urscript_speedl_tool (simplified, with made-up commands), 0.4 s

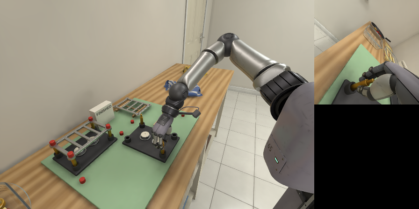R 9 416 402, -3 100 -3, -67 -5 -74, 6, tips 12 30 104, 21 49 105, 5 48 105, -9 36 47. Base. Camera 497, -1 51 86, 100 2 0

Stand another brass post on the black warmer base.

speedl(in_tool([-0.002, 0.000, 0.024, 0.00, 0.00, 0.00]), a=5)
rq_move(255)
set_thumb([0.000, 0.000, 0.000])
set_index([0.000, 0.000, 0.000])
set_middle([0.000, 0.000, 0.000])
set_ring([0.000, 0.000, 0.000])
set_base([0.000, 0.000, 0.000])
